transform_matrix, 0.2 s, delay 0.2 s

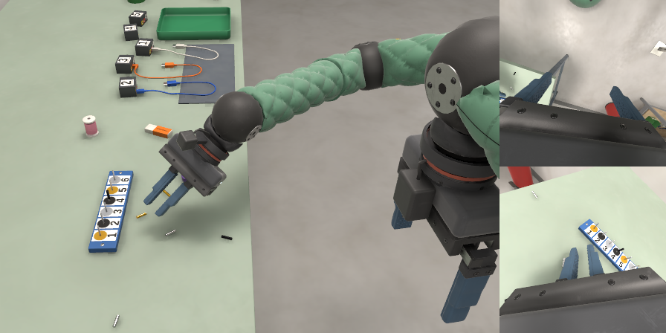R 912 -254 61, 74 25 -63, 62 -63 47, 18. L 630 117 285, 0 0 -100, 0 100 0, 110. Camera 864 421 686, -13 -76 -64, -98 17 0
right matrix: 0.280 0.616 0.736 0.912 0.736 -0.631 0.247 -0.254 0.616 0.473 -0.630 0.061; gripper: 0.018
left matrix: -1.000 0.000 -0.002 0.630 0.000 1.000 0.001 0.117 0.002 0.001 -1.000 0.285; gripper: 0.110

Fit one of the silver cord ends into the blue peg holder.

right matrix: 0.371 0.537 0.758 0.898 0.503 -0.802 0.323 -0.244 0.781 0.262 -0.567 0.057
left matrix: -1.000 0.000 -0.001 0.630 0.000 1.000 0.001 0.117 0.001 0.001 -1.000 0.284
